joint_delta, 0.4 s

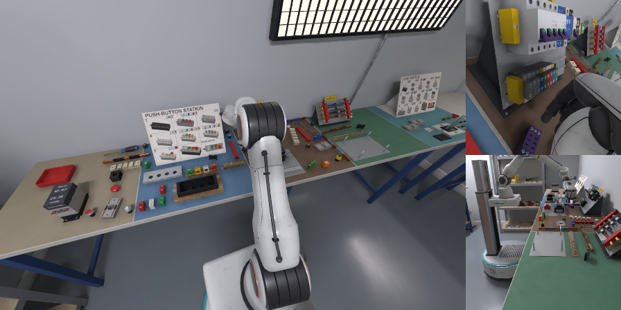R joints 8 37 86 -61 56 77, 730 -209 911, 0 0 -100, 32 -95 0, 41, tips 21 23 177, 21 109 178, 9 62 105, -14 57 94, -30 55 85. Torso joints 518. Base. Head -19 45. Camera 20 129 1587, 67 -23 -71, -32 -95 0

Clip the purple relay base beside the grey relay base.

R500531506481468551499t501499500i500501500m500500500r500500500l500500500 B500500500 E501500
